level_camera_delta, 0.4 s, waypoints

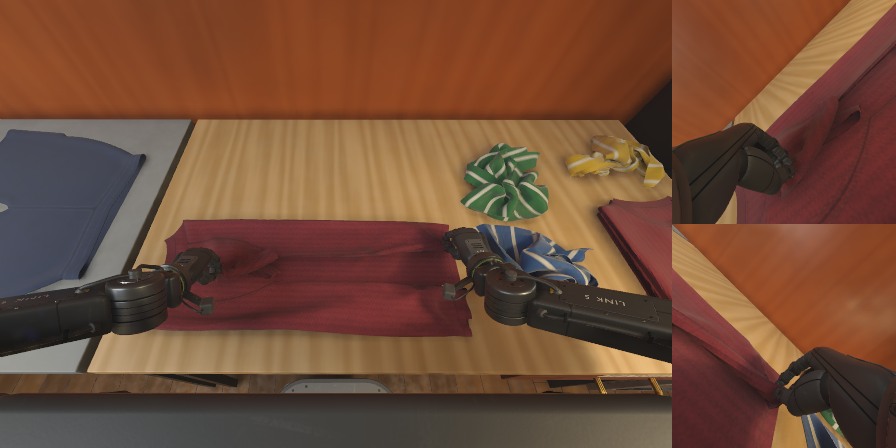R 256 557 310, 0 92 39, -5 -39 92, 0, tips 14 42 101, 18 52 106, 1 45 105, -11 41 102, -23 43 92. L -256 549 239, 0 100 9, -5 9 -99, 0, tips 15 -40 102, 18 -51 106, 4 -47 104, -11 -43 102, -24 -44 92. Base. Head 0 56. Camera 1371, 0 83 56, 100 0 0

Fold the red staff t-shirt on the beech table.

R500500500499500500509t498484503i499497499m502505501r500510500l500508500 L500499499500500500509t497512503i500501500m499496501r500493500l500493500
